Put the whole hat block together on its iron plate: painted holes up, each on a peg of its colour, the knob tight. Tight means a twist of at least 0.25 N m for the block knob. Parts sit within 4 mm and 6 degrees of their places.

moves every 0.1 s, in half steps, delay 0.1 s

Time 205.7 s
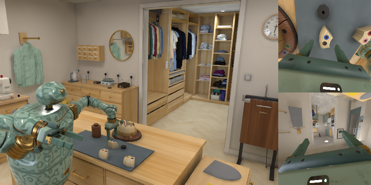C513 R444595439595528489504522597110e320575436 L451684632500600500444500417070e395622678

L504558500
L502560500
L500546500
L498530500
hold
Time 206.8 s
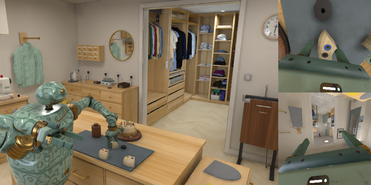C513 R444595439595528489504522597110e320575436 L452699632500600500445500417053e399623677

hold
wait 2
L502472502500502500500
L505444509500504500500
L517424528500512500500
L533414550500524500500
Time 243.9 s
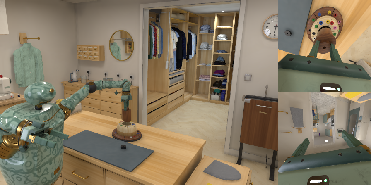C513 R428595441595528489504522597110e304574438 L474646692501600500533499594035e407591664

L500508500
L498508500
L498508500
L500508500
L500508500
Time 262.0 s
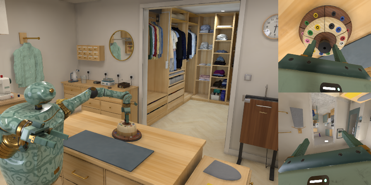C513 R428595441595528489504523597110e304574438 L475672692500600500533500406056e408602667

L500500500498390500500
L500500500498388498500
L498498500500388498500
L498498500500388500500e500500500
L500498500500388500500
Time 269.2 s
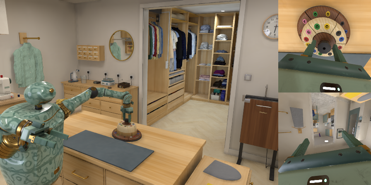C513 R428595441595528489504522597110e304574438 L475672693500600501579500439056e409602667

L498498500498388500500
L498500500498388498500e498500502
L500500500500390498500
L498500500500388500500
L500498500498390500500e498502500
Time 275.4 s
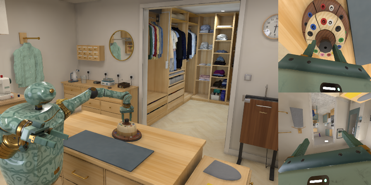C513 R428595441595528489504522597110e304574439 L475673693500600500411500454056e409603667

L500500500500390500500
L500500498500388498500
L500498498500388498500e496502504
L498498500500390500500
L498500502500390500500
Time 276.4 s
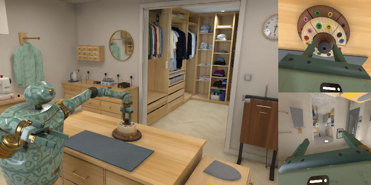C513 R428595441595528489504522597110e304574438 L475673693501600500585500448056e409601666

L498498500500390500500
L498498500500388500500e496502502
L498500500498388500500
L500500500498390500500
L500498500500390498500
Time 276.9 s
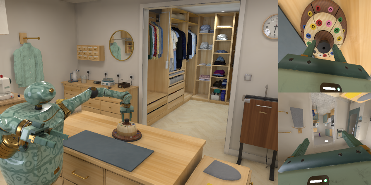C513 R428595441595528489504522597110e304574438 L475673693500600500587500549056e409602666

L500498500500388498500
L498500500500388500500
L498500500500390500500
L500500500498396500500
L500498498498436500500
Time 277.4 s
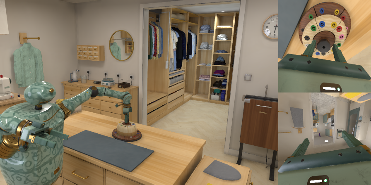C513 R428595441595528489504522597110e304574438 L475673693500600501502499600056e410600666

L500498500500478500471e496504502
hold
L498500504
hold
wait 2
L498500502502548500500
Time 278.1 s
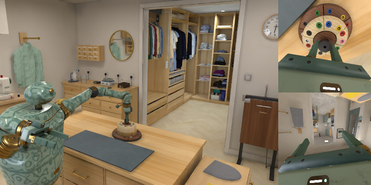C513 R428595441595528489504522597110e304574438 L475672692500600500482500598038e410601666

L498500502502594500500
L496500502502612500500
L496500502502614500500
L496500504502612500500
L496500504502614500500
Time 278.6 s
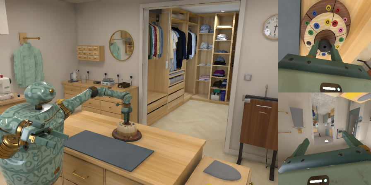C513 R428595441595528489504522597110e304574438 L475672692500600500555500583038e409600666

L495500506502614500500e493506505
L495500506502614500500
L495500507504614500500
L495500507504614500500
L495500507504612500500
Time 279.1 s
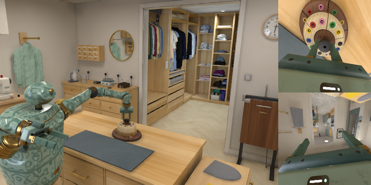C513 R428595441595528489504522597110e304574438 L475673692500600499600500492038e409601667

L497500510504612500500
L497500510504614500500
L499500510504614498500e497506506
L499500510502612498500e495508506
L499500510502612498500e496504504
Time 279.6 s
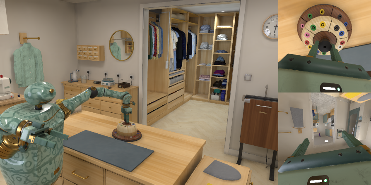C513 R428595441595528489504522597110e304574438 L474673692500600499542499409038e408602667

L501500510502614498500e498504502
L501500508502614498500e502504502
L503500508502614498500e502506502
L503500508502612498500
L503500506502614498500
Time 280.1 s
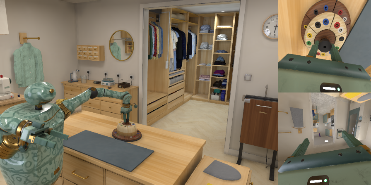C513 R428595441595528489504522597110e304574439 L474673693499600499443499418038e408603667

L503500506502614498500
L504500504502614498500
L504500504502612498500
L502500502502612500500
L502500502502606500500
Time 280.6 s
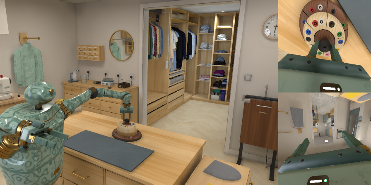C513 R428595441595528489504522597110e304574439 L475673693500600500401500510038e409603667

L502500502502566498500
L500500502502522498500
hold
hold
L500500502502500498518
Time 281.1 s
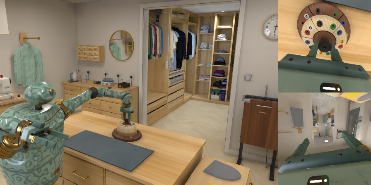C513 R428595441595528489504522597110e304574439 L475673693500600500418500557038e409602667

hold
hold
L502500500500500500500
hold
L500498500
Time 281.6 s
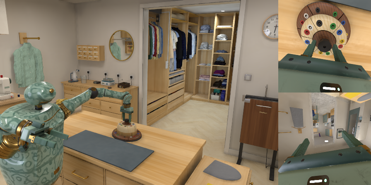C513 R428595441595528489504522597110e304574439 L475673693500600500418500557056e409602667

L498498502500476498500
L498500502500430498500e497506506
L498500500500398500500
L498500500500388500500
L500498498500388498500
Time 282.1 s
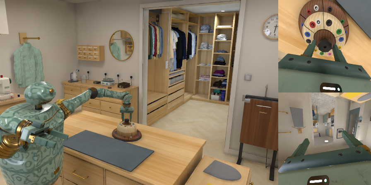C513 R428595441595528489504522597110e304574439 L475673693500600500400500504056e409603667

L498498498500388498500
L498498500498386498500
L500498500498388498500
L500500500500388500500e498506502
L500500498500386500500
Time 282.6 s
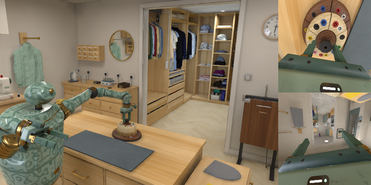C513 R428595441595528489504522597110e304574439 L475673693500600500448500414056e409602667

L500500500500388498500
L500498500500388498500
L500498500500388498500
L500500500500388498500
L500500500498388500500
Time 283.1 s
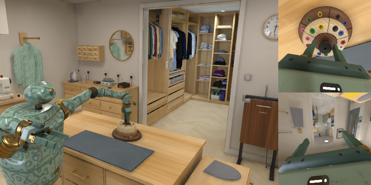C513 R428595441595528489504522597110e304574438 L475673693500600501551500414056e409602667

L498498500498388500500
L498498500500388498500
L500498500500388498500e498500502
L500500500500388500500
L498500500500388500500
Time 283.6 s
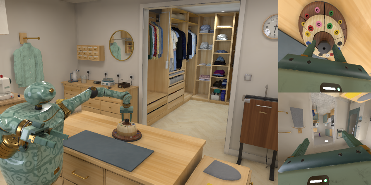C513 R428595441595528489504522597110e304574438 L475673693500600500600500503056e409601666

L500498498500388500500
L500498500498386498500
L498500500498414498500
L498500500500458500500e498506504
L498500500500490500471
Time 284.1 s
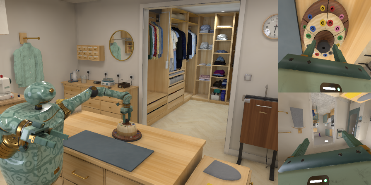C513 R428595441595528489504522597110e304574438 L475673693500600500558500581056e410600666

hold
L500498500
hold
hold
hold
L502498504502544500500
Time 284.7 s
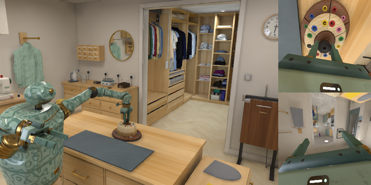C513 R428595441595528489504522597110e304574438 L474673692500600500557500582038e409601666

L502498504502588500500
L501498506502602500500
L501498506502602500500
L501498506502604500500
L503498506502604500500
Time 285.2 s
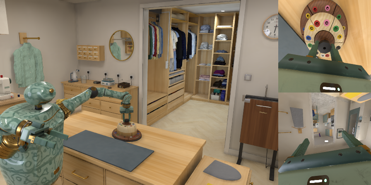C513 R428595441595528489504522597110e304574438 L475673692500600499599500517038e409601666

L503498506502604500500
L503498508504604500500
L503498508504604500500
L503498508504604500500e500506502
L503498508504604500500
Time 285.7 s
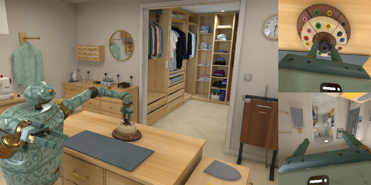C513 R428595441595528489504522597110e304574438 L475673692500600499570500428038e410602666

L503498508504600498500
L505498509502578498500
L505498509502556498500
L505498509502546498500
L505498509502544498500
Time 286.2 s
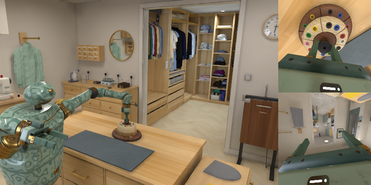C513 R428595441595528489504522597110e304574438 L475673692499600499505499400038e410603666

L505498509502544498500
L505498509502544498500
L505498509502544498500
L505498509502544498500
L505498509502544498500
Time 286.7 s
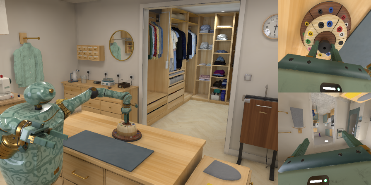C513 R428595441595528489504522597110e304574438 L475673692499600499466499406038e410602666

L505498509502542498500
L505498509502534498500
L505498509502524498500
L502502502500496500500
L502502502500488500500
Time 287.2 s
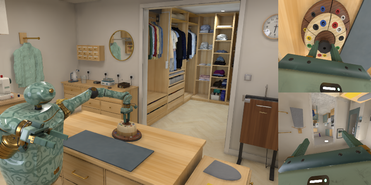C513 R428595441595528489504522597110e304574438 L475673692499600499442499418038e410602666

hold
hold
hold
L500502502500514500500
L500502502500524500500
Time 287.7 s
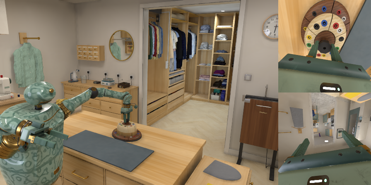C513 R428595441595528489504522597110e304574438 L475673692499600499446499416038e410602666

L500502502500520500500
hold
hold
L500502502500510500500
L500502502500514500500
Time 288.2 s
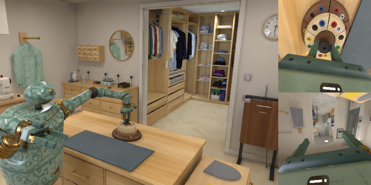C513 R428595441595528489504522597110e304574438 L475673692499600499437499422038e410602666

hold
hold
L500502502500508500500
L500502502500512500500
hold
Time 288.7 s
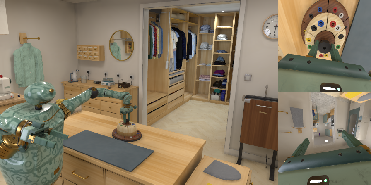C513 R428595441595528489504522597110e304574438 L475673692499600499433499426038e410602666

hold
L500502502500516500500
L500502502500524500500
L500502502500520500500
hold
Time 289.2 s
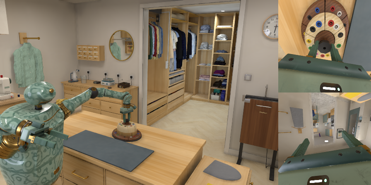C513 R428595441595528489504522597110e304574438 L475673692499600499426499433038e410602666

hold
L500500502500500500500
hold
hold
hold
L500500500500500500500
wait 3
L500500502500500500522
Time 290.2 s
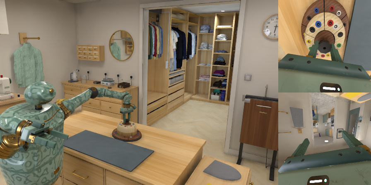C513 R428595441595528489504522597110e304574438 L475673692499600499425499434038e409602666

L500500502500502500500
L500500502500504500500
hold
L500500500
hold
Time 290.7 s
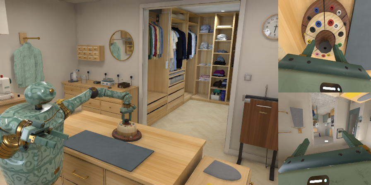C513 R428595441595528489504522597110e304574439 L475673692499600499424499435060e410602666

hold
hold
L498498500
L498476500
L498444500
L481426486
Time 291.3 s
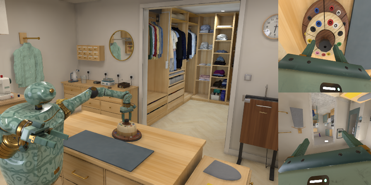C513 R428595441595528489504522597110e304574438 L475670693499600499424499435060e409601666

L455426467e431470526
L435440452
L430460446e414484526
L428474442e422476515
L428482442e425472508
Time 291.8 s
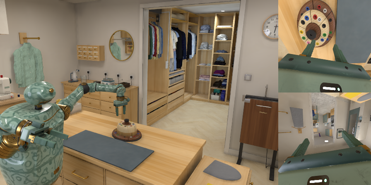C513 R428595441595528489504522597110e304574438 L462654682500600499423500436060e392595672

L426484441
L435488452
L452494464
L474498479
hold
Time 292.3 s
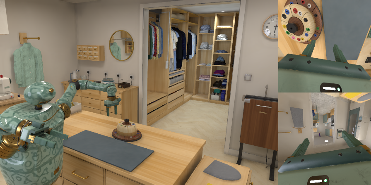C513 R428595441595528489504522597110e304574438 L446651669500600500423500436060e374588673

L498500498
hold
hold
hold
hold
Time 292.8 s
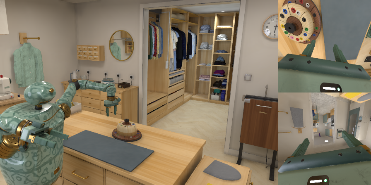C513 R428595441595528489504522597110e304574438 L446651669499600499423499436060e374588673

hold
hold
hold
hold
hold
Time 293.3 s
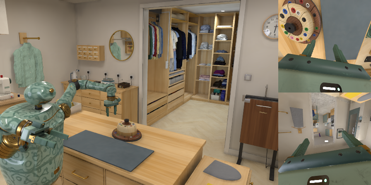C513 R428595441595528489504522597110e304574438 L446651669499600499423499436060e374588673

done
